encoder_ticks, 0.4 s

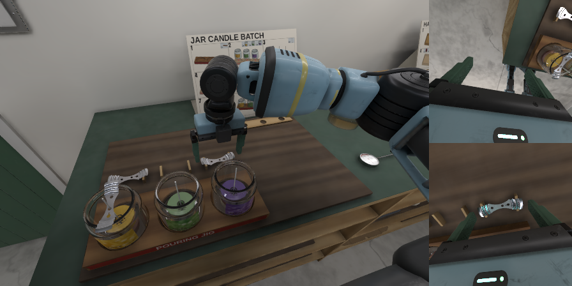R joints 125 30 -90 93 94 -91 64, 539 -128 52, 0 0 -100, -1 -100 0, 108. L joints 139 63 -79 119 -69 110 -120, 404 303 193, 0 1 -100, -1 -100 -1, 108. Torso joints 357. Base. Head -16 42. Camera 211 -23 404, 71 -20 -68, -28 -96 0
3467,2386,1021,3108,3115,1009,2779,108,3628,2768,1149,3402,1267,3296,681,108,357,0,0,2048,1866,2531

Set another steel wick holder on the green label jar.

3453,2387,1016,3112,3103,1019,2780,108,3628,2768,1149,3402,1267,3296,681,108,357,0,0,2048,1868,2531
